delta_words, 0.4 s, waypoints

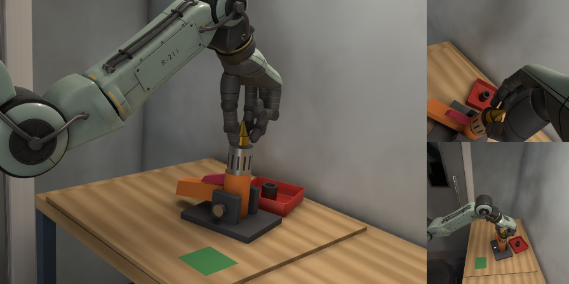R 72 268 964, 1 100 -1, 61 0 79, 27, tips 19 33 148, 31 79 150, 8 79 150, -13 48 80. Camera 450, 2 29 96, 100 -8 0

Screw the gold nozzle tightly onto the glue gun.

R right 0 ccw 38 tipleft 1 close 1t500500500i500500500m500500500r500500500
